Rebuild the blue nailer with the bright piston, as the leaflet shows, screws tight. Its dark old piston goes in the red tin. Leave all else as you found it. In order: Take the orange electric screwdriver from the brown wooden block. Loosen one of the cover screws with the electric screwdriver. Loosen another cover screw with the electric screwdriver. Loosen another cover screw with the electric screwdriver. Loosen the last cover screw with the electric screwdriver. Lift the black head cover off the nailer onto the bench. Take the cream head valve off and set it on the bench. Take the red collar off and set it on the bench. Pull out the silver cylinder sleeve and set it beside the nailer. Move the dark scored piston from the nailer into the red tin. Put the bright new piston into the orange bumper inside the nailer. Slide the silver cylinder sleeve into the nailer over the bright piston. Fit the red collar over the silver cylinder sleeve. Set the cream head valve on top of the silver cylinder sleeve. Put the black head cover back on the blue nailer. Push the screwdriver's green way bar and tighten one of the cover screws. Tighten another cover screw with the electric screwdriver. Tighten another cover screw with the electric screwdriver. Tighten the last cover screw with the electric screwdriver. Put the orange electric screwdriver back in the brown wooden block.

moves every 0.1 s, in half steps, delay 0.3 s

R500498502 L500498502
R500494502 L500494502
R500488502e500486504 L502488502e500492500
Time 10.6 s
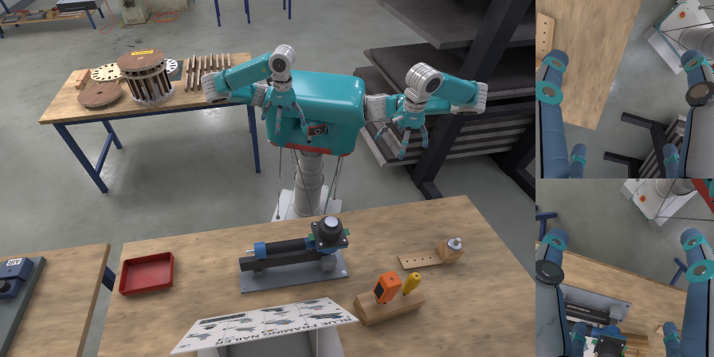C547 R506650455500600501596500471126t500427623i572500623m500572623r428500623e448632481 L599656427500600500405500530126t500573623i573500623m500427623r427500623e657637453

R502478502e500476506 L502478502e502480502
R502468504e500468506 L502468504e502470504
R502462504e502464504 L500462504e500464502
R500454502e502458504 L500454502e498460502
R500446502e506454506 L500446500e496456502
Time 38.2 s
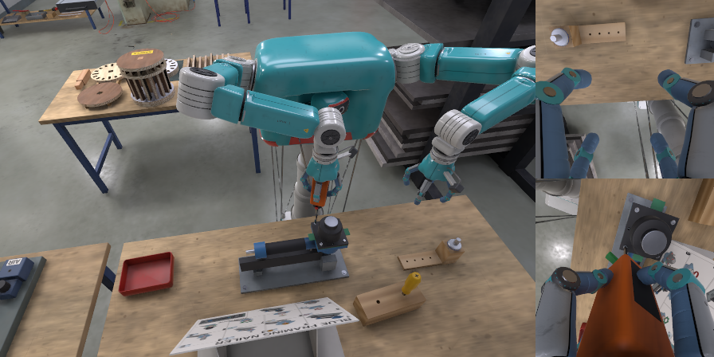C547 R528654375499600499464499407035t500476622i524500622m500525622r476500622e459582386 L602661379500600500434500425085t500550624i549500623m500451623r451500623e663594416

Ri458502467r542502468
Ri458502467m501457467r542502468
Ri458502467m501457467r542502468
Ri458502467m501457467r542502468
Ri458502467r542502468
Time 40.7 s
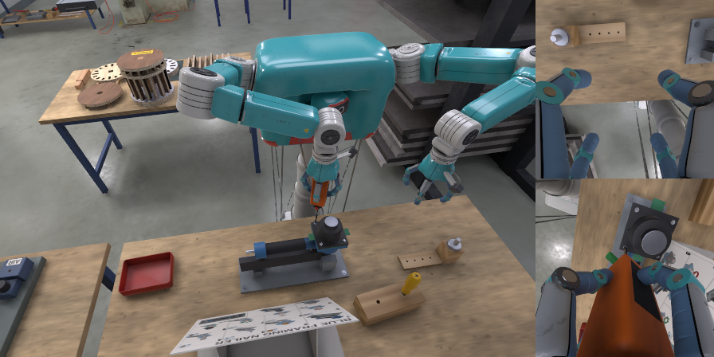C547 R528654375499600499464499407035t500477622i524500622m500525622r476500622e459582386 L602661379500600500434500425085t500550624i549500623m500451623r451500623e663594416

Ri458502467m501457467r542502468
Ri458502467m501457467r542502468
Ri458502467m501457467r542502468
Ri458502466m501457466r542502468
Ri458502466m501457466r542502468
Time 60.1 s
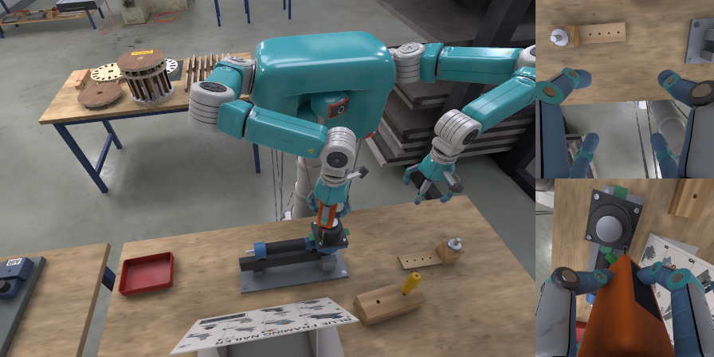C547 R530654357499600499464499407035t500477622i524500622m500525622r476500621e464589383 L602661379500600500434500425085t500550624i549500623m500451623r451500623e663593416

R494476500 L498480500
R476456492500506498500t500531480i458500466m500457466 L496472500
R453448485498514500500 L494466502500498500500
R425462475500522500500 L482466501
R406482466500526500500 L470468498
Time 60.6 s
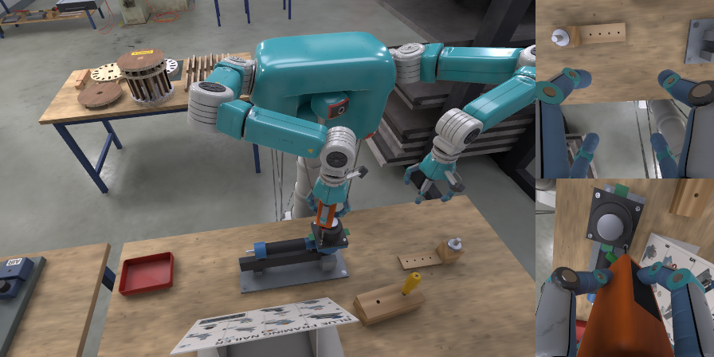C547 R529651356499600500464500407035t500477622i524500622m500525622r476500622e462587383 L601659378500600500434500425085t500550624i549500623m500451623r451500623e663592416

R398494461500528500500e431498517 L456478493500498500500
R398496463500528500500e437498520 L447488490
R404496466500528500500e445502518 L439496490498498500500
R410494468500526500500e453504517 L432504492
R424494473500522502500 L427510489500496500500
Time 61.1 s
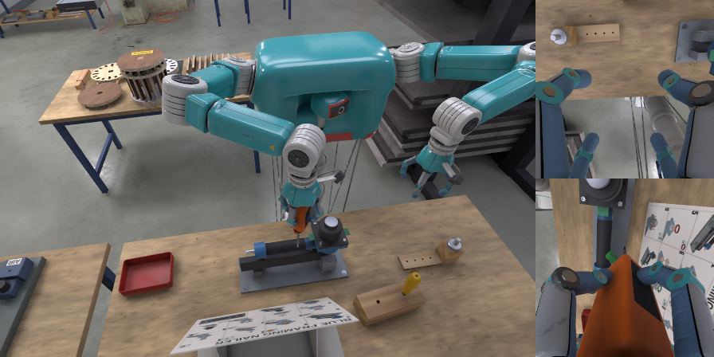C547 R506645347499600500444500417035t500477622i524500622m500525622r476500622e444585388 L594652377500600500435500424085t500550624i549500623m500451623r451500623e656589411

R443496480500516502500 L421514487
R470496492500508500500 L417516485500498500500
L413516486498498500500
L413516486498496500500e418508467
R502494502498500502500 L415516486e420508473
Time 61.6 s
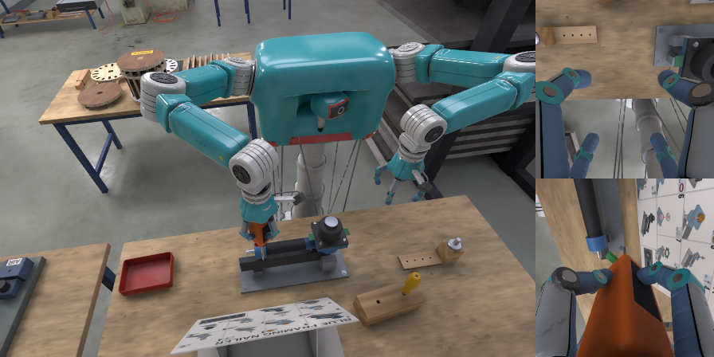C547 R486645340499600501428500430035t500477622i524500622m500525622r476500622e435587391 L574655373500600500437501423085t500550624i549500623m500451623r451500623e639592398

L421516489500498502500
R502494502500500500500 L429518489500498502500
R502496504 L439522490498498500500
L446526492498498500500
L458530495
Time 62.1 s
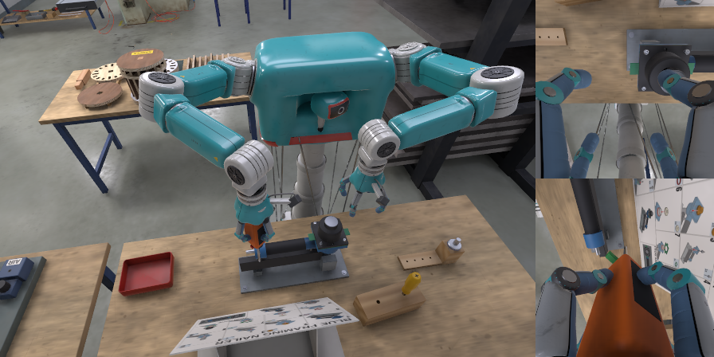C547 R485645339499600500428499431035t500477622i524500622m500525622r476500622e435586391 L550660369500600501439501421085t500550624i549500623m500451623r451500623e617595391

L470534498
L482536499
L492534499
L498528502
L500520504
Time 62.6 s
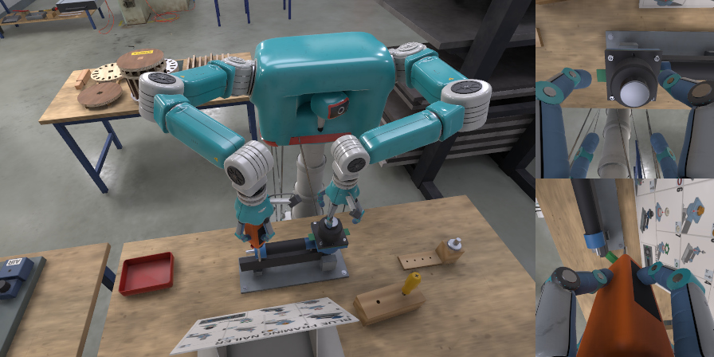C547 R486645340499600500428500431035t500477622i524500622m500525622r476500622e435587391 L538669367500600500440500420085t500550624i549500623m500451623r451500623e606601389

L500510504
hold
L500498502
hold
L500500504
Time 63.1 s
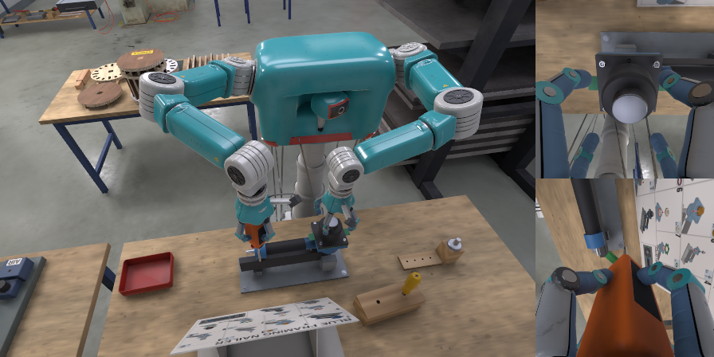C547 R486645340499600500428500431035t500477622i524500622m500525622r476500622e435587391 L538675367500600500440500420085t500550624i549500623m500451623r451500623e605604389

L498510506t500494500i491500500m500509500r509500500
L493522508t500498500i498500500m500502500r502500500
L493526508t500492499i489500499m500511499r511500499
L494528506t500501500i502500500m500498500r498500500
L496528504t500502500
L500526504
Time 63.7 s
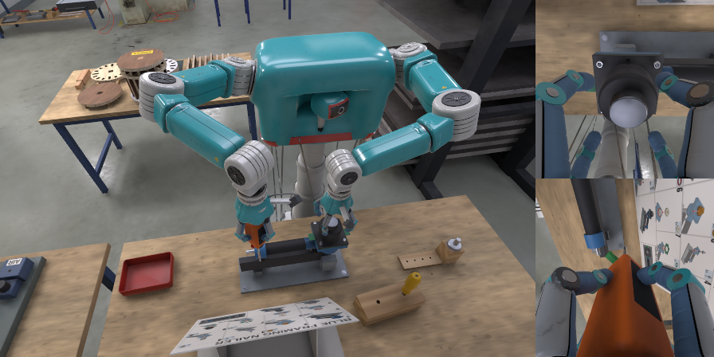C547 R486645340499600500428500431035t500477622i524500622m500525622r476500622e435587391 L537679368500600500440500420078t500546624i545500623m500455623r455500623e604607389

L502514504
L500504502
L500498502
hold
hold
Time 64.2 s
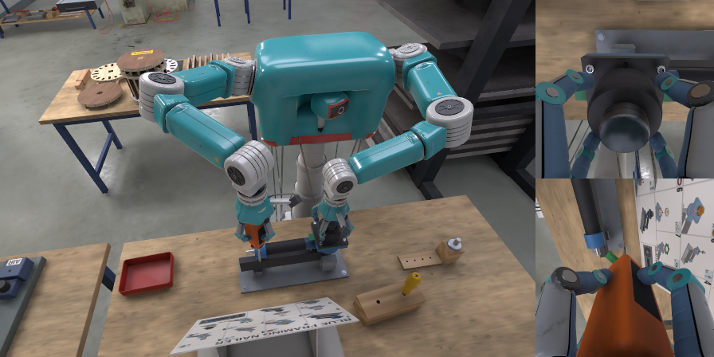C547 R486645340499600500428500431035t500477622i524500622m500525622r476500622e435587391 L536685368500600500440500420080t500547623i547500623m500453623r453500623e603611389

hold
Lt500495500i495500500m500505500r505500500
hold
Lt500495500i495500500m500505500r505500500
Lt500495500i495500500m500505500r505500500
Lt500495500i495500500m500505500r505500500
Lt500499500i499500500m500505500r505500500
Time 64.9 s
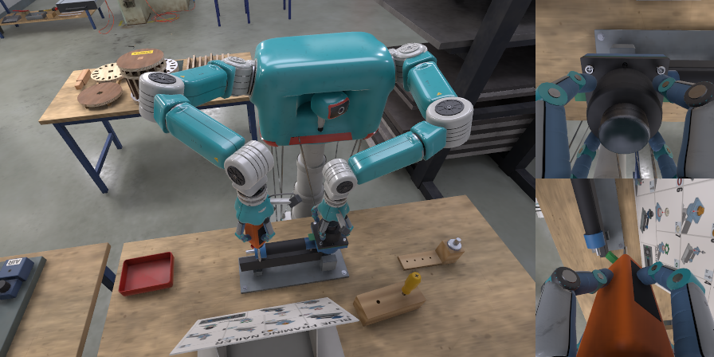C547 R486645340499600500428500431035t500477622i524500622m500525622r476500622e435587391 L536685368500600500440500420069t500541624i542500623m500459623r459500623e603610389

Lt500496499i495500499m500505499r505500499
Lt500489497i484500496m500515496r515500496
Lt500482495i475500493m500524493r524500493
Lt500481495i473500492m500526492r526500492
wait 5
L500494504
hold
L500494502
hold
hold
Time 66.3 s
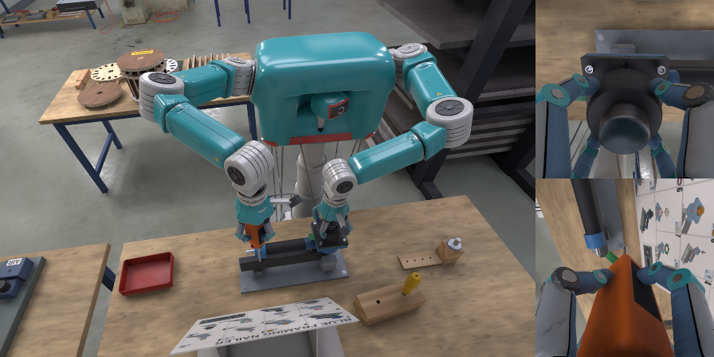C547 R486645340499600500428500431035t500477622i524500622m500525622r476500622e435587391 L536686368500600500440500420064t500539623i539500623m500461623r462500623e603610389

L500490502
L500486502
L500484502
L500484504
hold
L500490502
hold
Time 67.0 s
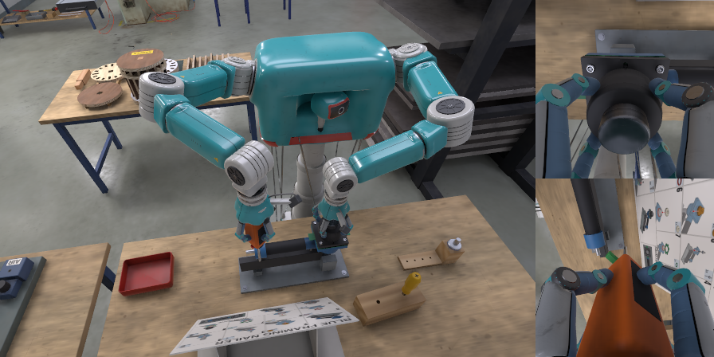C547 R486645340499600500428500431035t500477622i524500622m500525622r476500622e435587391 L536684368500600500440500420064t500539623i539500623m500461623r462500623e603609389

hold
hold
L500476504
L500458504
L500440502
L504430506
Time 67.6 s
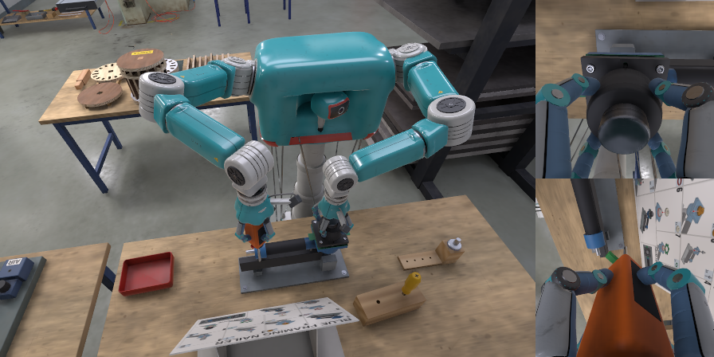C547 R486645340499600500428500431035t500477622i524500622m500525622r476500622e435587391 L536683368500600500440500420064t500539623i539500623m500461623r462500623e603608389

L521426519
L542434533
L565466550
L580498561
L584520564
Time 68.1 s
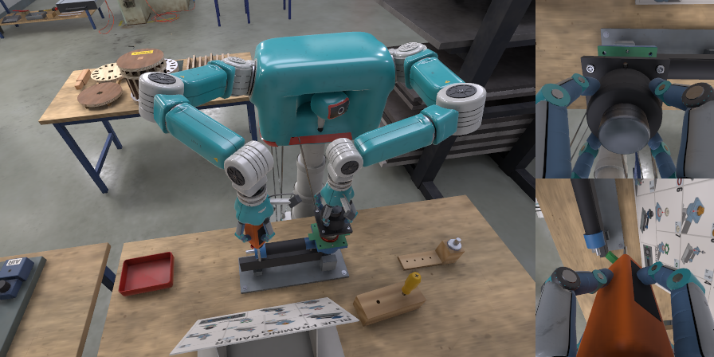C547 R485645339499600501428500431035t500477622i524500622m500525622r476500622e435587391 L539666370500600500440500420064t500539623i539500623m500461623r462500623e610598390

L580532559
L571552555
L559568546e545532511
L544584535e530542506
L528594524e512556499
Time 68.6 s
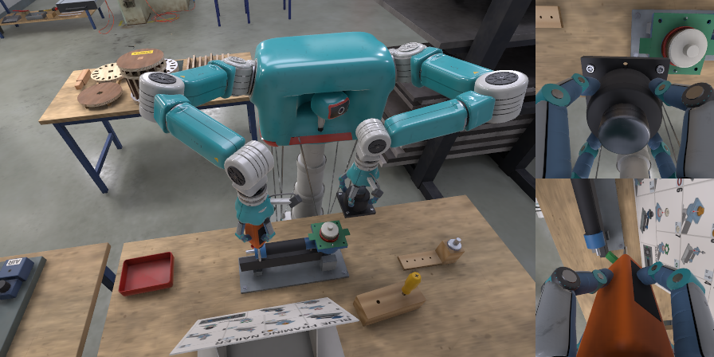C547 R486645340499600501428500431035t500477622i524500622m500525622r476500622e435587391 L561670385500600499440499420064t500539623i539500623m500461623r462500623e632599394

L515600513e498564494
L504600504
L502602506
L500596502
L502590504
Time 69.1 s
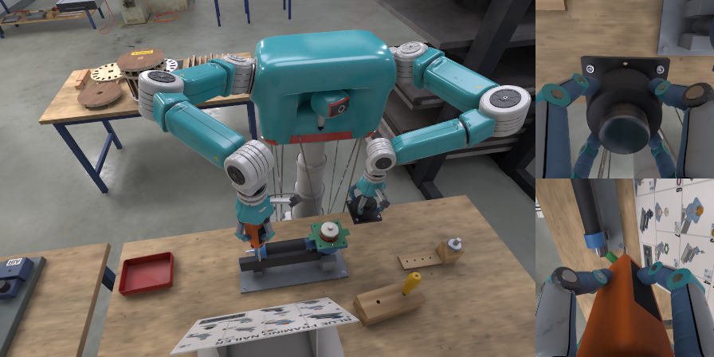C547 R486645340499600500428500431035t500477622i524500622m500525622r476500622e435587391 L569697392500600500440500420064t500539623i539500623m500461623r462500623e635615394

L502578504i474501492m501525492r525501492
L500562502500502500500i474501492m501525492r525501492
L502548502i474501492m501525492r525501492e484532503
L500532504i474501492m501525492r525501492
L500518502i474501492m501525492r525501492
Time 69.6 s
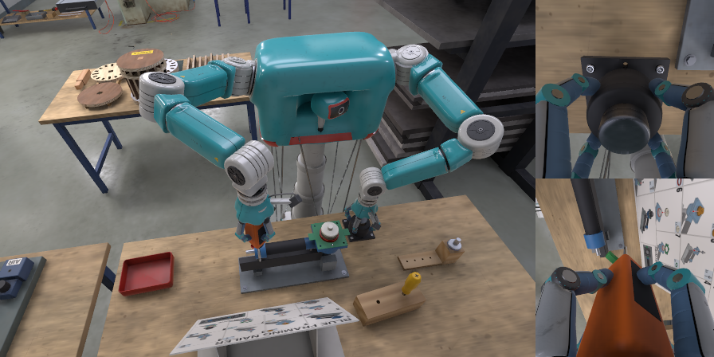C547 R486645340499600500428500431035t500477622i524500622m500525622r476500622e435587391 L569723392500600500440500420064t500539623i539500623m500461623r462500623e631632395

Rm501457465r542500468 L500508502i474501492m501525492r525501492
Li474501492m501525492r525501492
Li474501492m502525492r525501492
Li474501492m502525492r525501492
Li474501492m502525492r525501492
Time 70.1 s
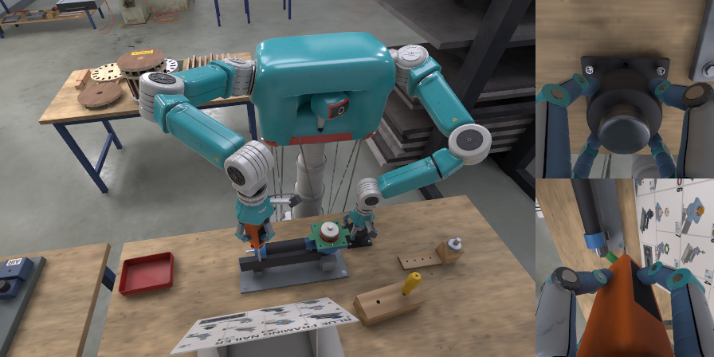C547 R486645340499600500428500431035t500477622i524500622m500525622r476500622e435587391 L569730392500600501439500421064t500539623i539500623m500461623r462500623e629636396

L500496502i474501492m502525492r525501492
L500500502i474501492m502525492r525501492
L500502502i474501492m502525492r525501492
L500502502i474501492m502525492r525501492
L500494502i474501492m502525492r525501492
Li474501492m502526492r525501492
L500496502i474501492m502525492r525501492
